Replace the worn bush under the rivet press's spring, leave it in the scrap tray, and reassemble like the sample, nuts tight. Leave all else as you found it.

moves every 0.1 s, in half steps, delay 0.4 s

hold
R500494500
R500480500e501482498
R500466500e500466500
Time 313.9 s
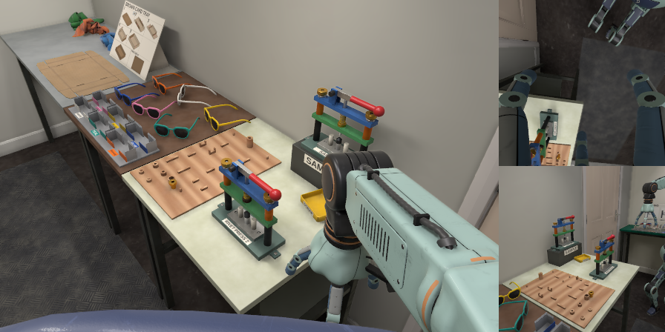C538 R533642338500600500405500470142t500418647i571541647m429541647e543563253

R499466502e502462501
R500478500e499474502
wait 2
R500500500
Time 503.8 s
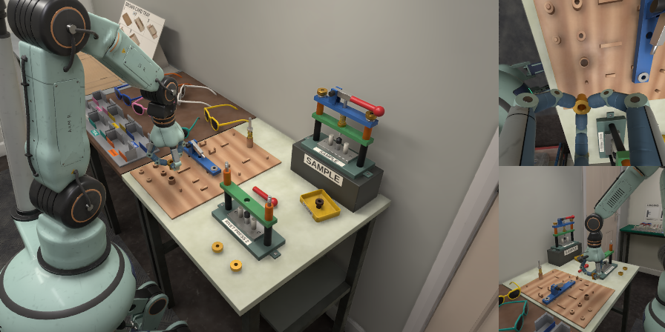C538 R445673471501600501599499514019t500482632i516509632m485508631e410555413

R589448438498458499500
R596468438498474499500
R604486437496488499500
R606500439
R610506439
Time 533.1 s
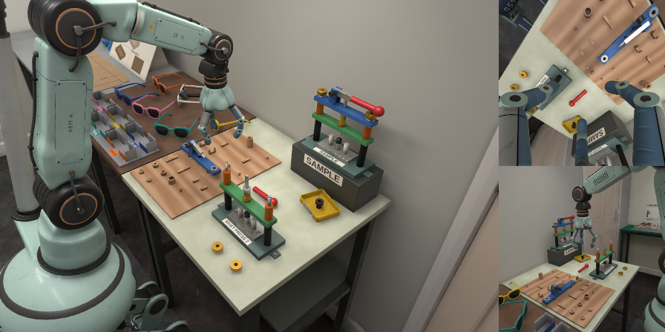C538 R477653480501600500563500578079t500452646i541524647m459524647e420558424

R457564576502514501500
R461556567502512501500
R470546553502510501500
R477534539502506501500
R485522527502504501500
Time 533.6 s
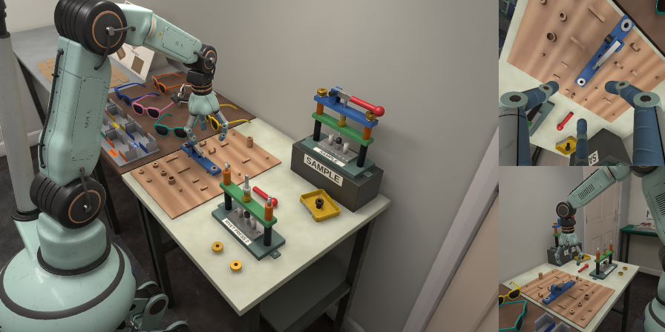C538 R465670501501600500573500568079t500452646i541524647m459524647e426564439

R491514516
R494508511500502500500
R496506507500502500500
hold
R499502502
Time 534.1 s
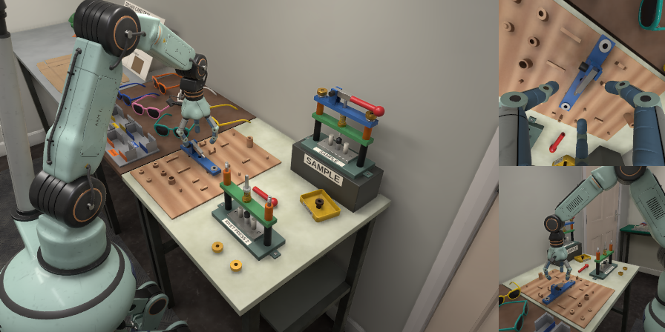C538 R458679513501600500578499563079t500452646i541524647m459524647e427569447

hold
hold
hold
hold
hold
R500506500t500498500i502501500m499501500
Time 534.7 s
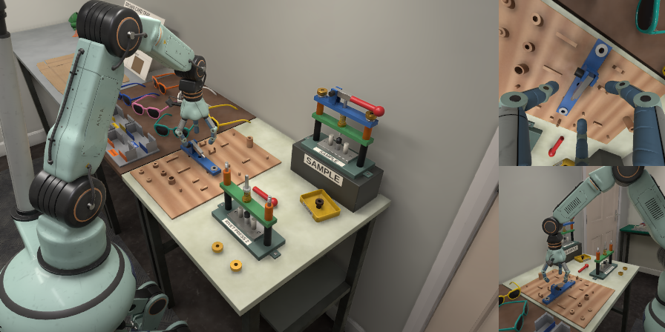C538 R458680515501600500578499562079t500452646i541524647m459524647e428570449

R500516500
R500526500
R500534500m499500500
R500542500
R500548500
R500546500502500501500
R500540500
R500530500
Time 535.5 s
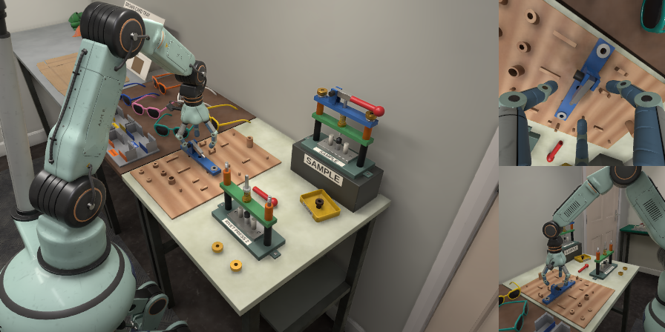C538 R458687515501600500578499562082t500451646i543525647m458525647e429572452

R500522500
R502514501
R500510500
hold
R500502500
